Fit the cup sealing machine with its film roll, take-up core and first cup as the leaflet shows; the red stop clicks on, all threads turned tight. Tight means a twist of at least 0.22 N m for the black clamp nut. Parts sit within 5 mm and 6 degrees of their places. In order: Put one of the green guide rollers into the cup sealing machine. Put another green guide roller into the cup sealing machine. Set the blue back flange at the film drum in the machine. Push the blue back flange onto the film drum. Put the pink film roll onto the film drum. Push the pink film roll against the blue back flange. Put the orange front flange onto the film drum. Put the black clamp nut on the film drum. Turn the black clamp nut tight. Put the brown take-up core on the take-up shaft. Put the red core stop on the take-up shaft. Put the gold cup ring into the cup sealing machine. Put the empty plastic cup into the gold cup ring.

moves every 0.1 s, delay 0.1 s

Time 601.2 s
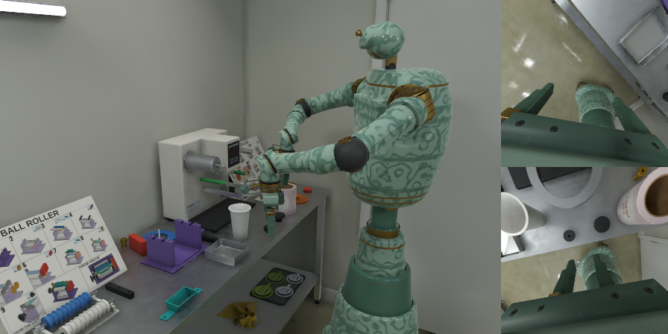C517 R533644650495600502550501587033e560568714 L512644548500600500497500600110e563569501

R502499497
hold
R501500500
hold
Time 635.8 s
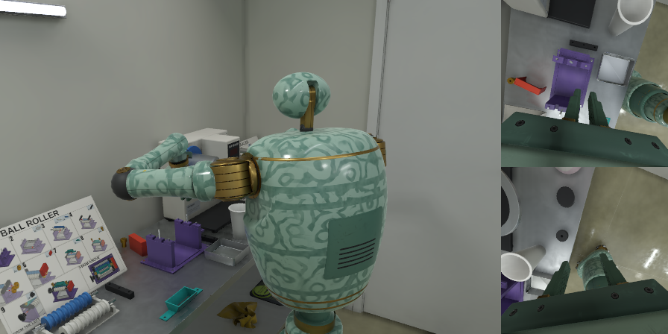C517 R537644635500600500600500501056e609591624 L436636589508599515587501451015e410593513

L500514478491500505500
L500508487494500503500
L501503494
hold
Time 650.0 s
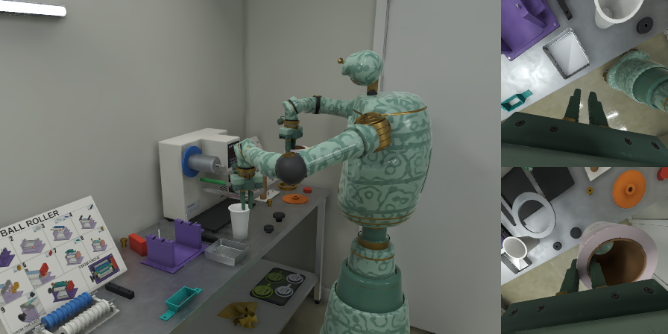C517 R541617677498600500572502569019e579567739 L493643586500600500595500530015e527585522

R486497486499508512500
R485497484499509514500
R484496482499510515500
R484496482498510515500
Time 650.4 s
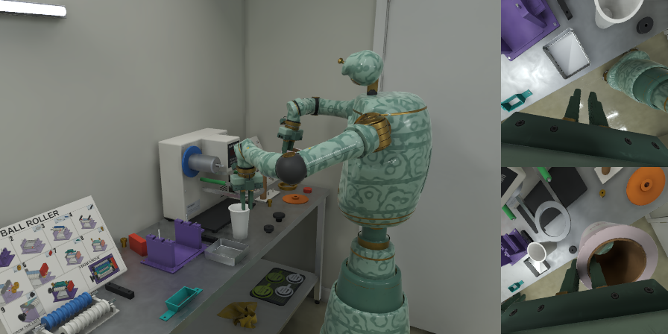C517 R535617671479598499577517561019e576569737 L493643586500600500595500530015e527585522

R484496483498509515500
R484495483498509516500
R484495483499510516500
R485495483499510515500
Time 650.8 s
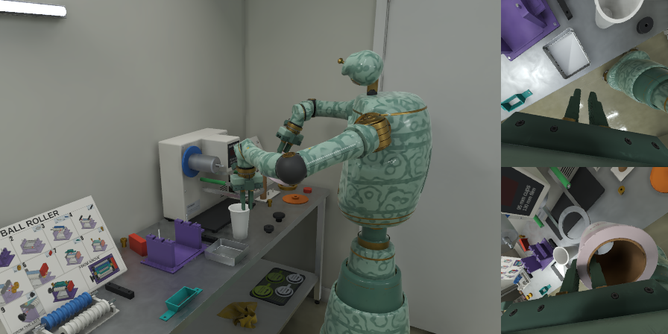C517 R527617664457590500579538549019e571571733 L493643586500600500595500530015e527585522

R485495483498509515500
R485494483498509516500
R485494484498510516500e482509477
R485494484498510516500e482509475
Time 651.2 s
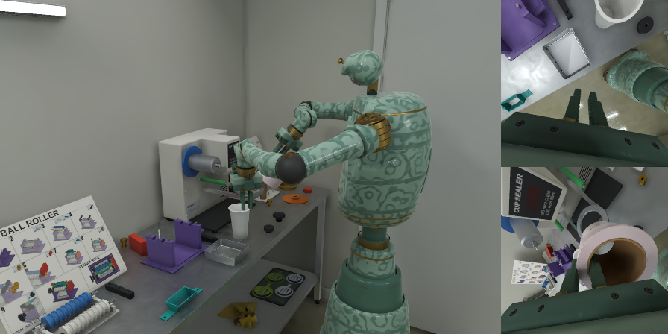C517 R520616657437578505574557536019e564572725 L493643586500600500595500530015e527585522

R485495483498510516500e482508474
R485494483498510516500e483506473
R485494484498509516500e485507472
R486494484499509516500e486509471
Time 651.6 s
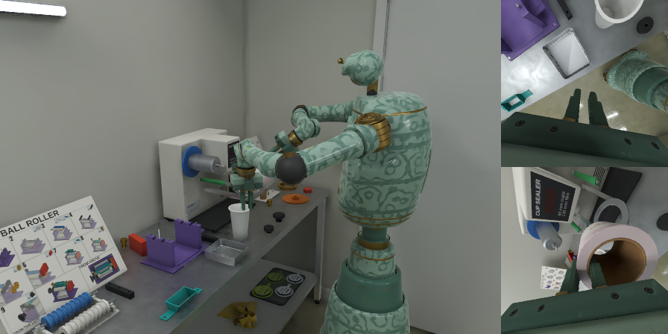C517 R513614650422561513563574524019e557576715 L493643586500600500595500530015e527585522

R486494484499510516500e487512470
R486493484498510516500e489515469
R487494484498510517500e492518470
R487494485498509517500
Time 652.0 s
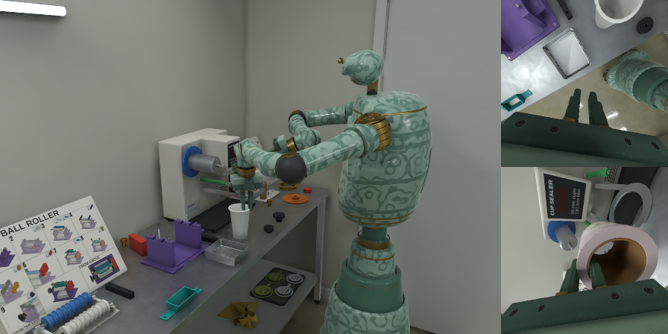C517 R507612643413543524547587514019e552582702 L493643586500600500595500530015e527585522

R488494485498509516500
R488494485498510516500
R488494484499510517500
R488494485499509517500
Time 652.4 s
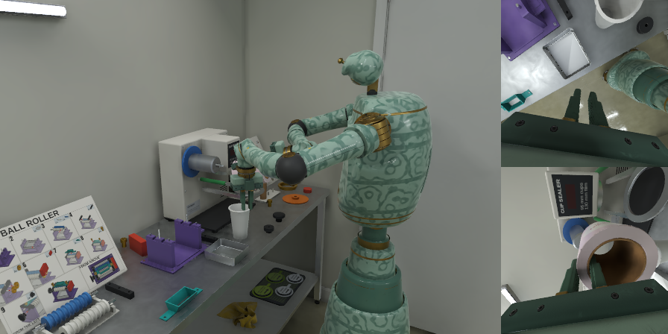C517 R501611637409523536526596505019e550591689 L493643586500600500595500530015e527585522

R487494488499508515500e502514474
R485494493499507512500e502509479
R482495500499505509500e500501487
R482496504500502506500
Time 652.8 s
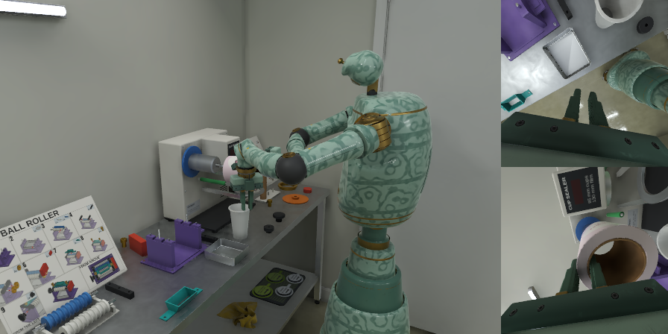C517 R495609632412505547506600501019e551597677 L493643586500600500595500530015e527585522

R485497506501501503500
R490497505
R496497503
hold
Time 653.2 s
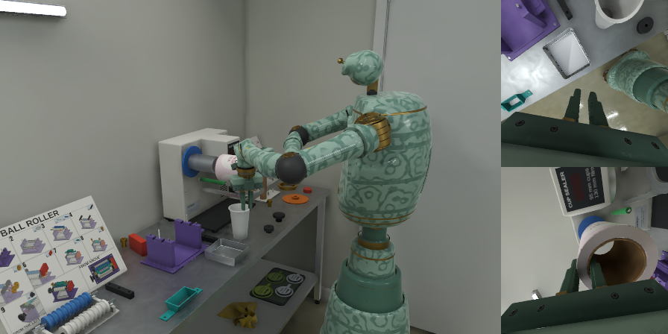C517 R488609634413502549502600500019e550593676 L493643586500600500595500530015e527585522

hold
R501498500501500502500
hold
hold
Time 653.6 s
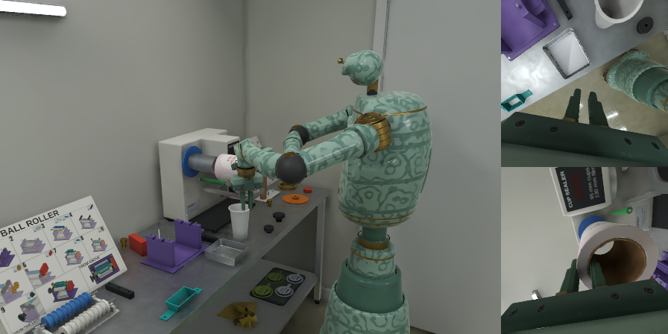C517 R488609634413501549501600500019e550593676 L493643586500600500595500530015e527585522

R501497500500500502500
hold
hold
R500498500501500502500
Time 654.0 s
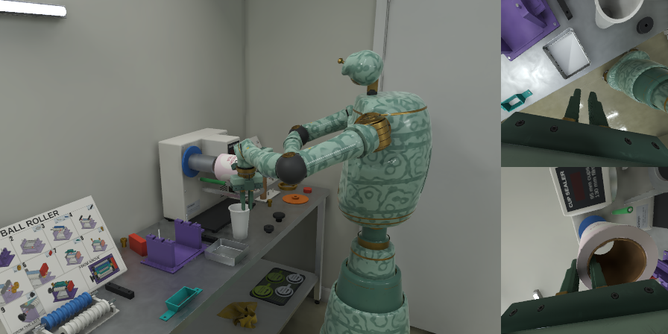C517 R488609634413501549500600500019e550593676 L493643586500600500595500530015e527585522

R499498501
R498497502
R498497503
R497497503
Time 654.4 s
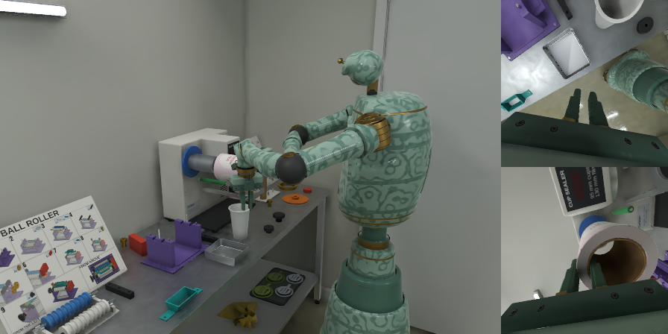C517 R487609634413500549500600500019e550593677 L493643586500600500595500530015e527585522

R497497503
R497497503
R497497503501501502500
R496497503
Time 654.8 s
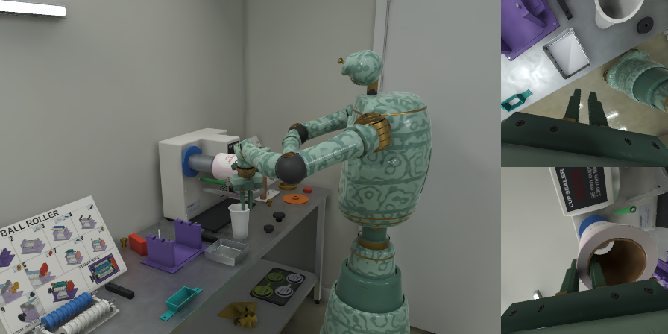C517 R485608636413500549500600500019e549591677 L493643586500600500595500530015e527585522

R496498503
R497498503
R497497503
R496497503
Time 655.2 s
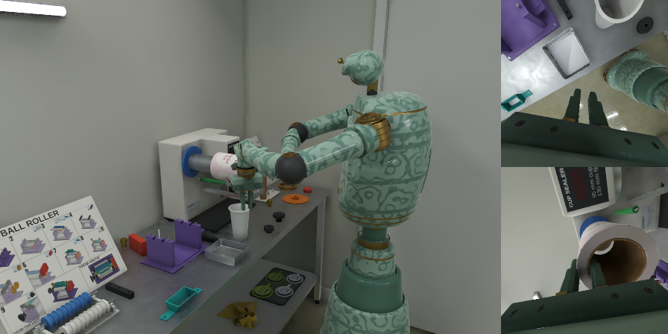C517 R483608637413499549499600500019e549590677 L493643586500600500595500530015e527585522

R496498503
R496498503
R497498503e498493500
R497497502
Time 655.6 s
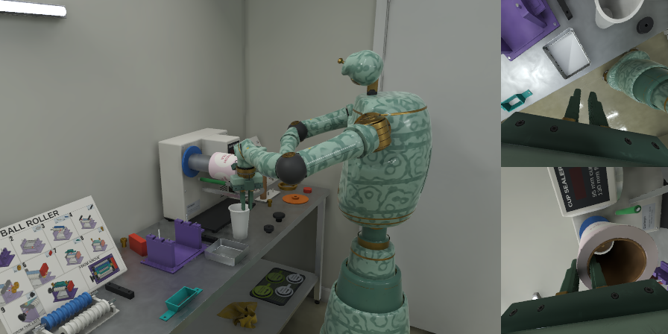C517 R481608638413499550499600500019e549588678 L493643586500600500595500530015e527585522

R498497501
R499498501
hold
hold
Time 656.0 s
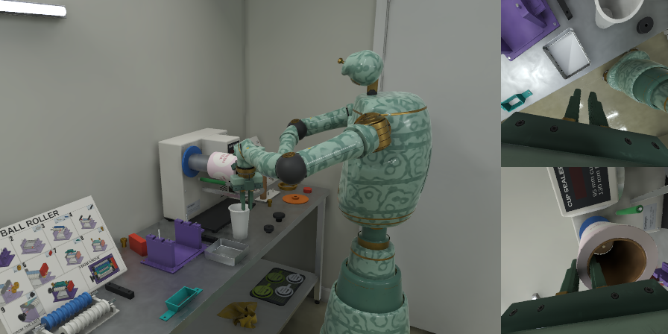C517 R480608639413499550499600500019e548587678 L493643586500600500595500530015e527585522

R501497500
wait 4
R501497500
hold
hold
R498497501
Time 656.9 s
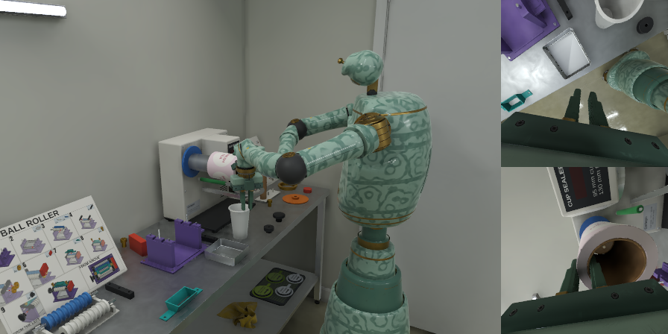C517 R480608639413499550499600500019e548586678 L493643586500600500595500530015e527585522

R493497504
R486497508
R479497512
R474497515
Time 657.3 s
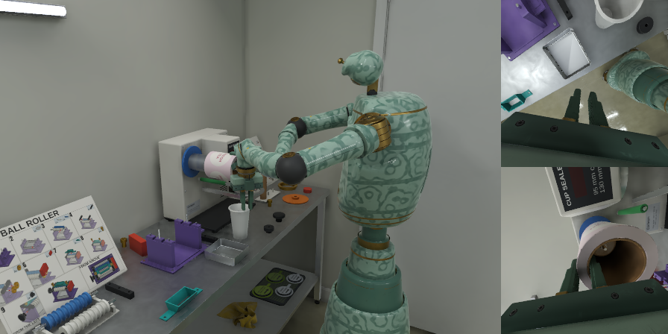C517 R475608642413500550499600500019e547584678 L493643586500600500595500530015e527585522

R472497516
R475497514e499487499
R481497511e499490497
R489497507
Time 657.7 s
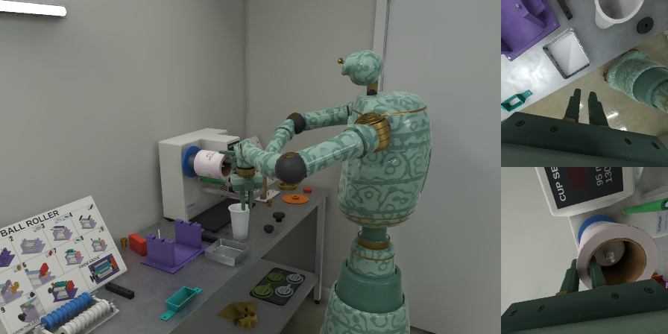C517 R464608648413499550499600500019e547580677 L493643586500600500595500530015e527585522

R495498504501499500513
R498498502
R500498501500500501500
hold
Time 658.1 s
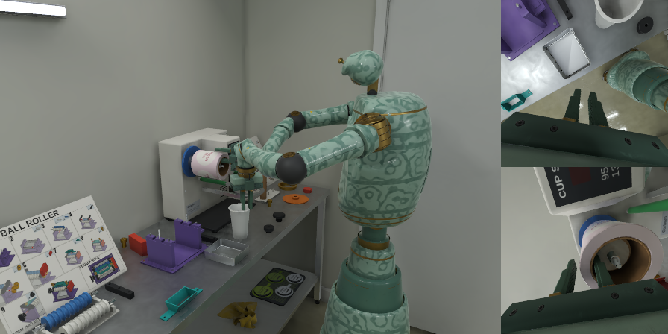C517 R461607650413500549500600500032e546577677 L493643586500600500595500530015e527585522

hold
R502500499
R505500497
R510500495
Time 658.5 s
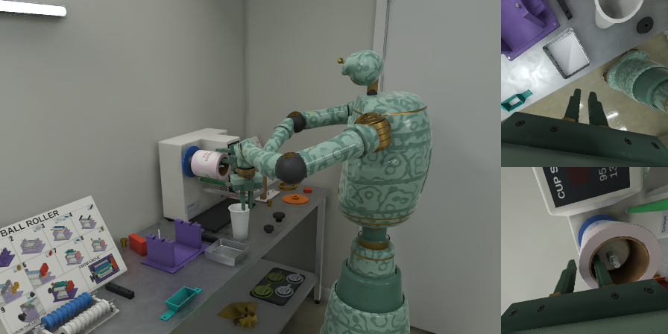C517 R462608649413499549499600500032e546578677 L493643586500600500595500530015e527585522

R514499493
R515499492
R514500492
R511500494
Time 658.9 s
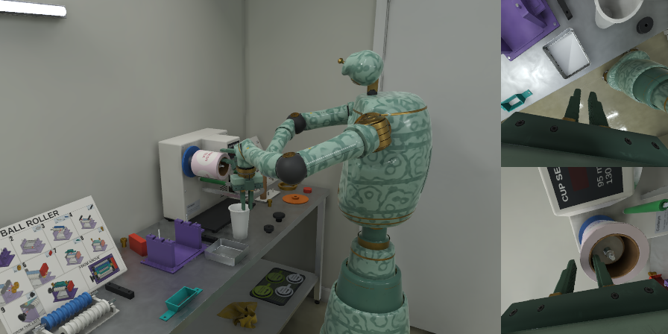C517 R467608646413500549499600500032e547579678 L493643586500600500595500530015e527585522

R507499496
R504499498
hold
hold
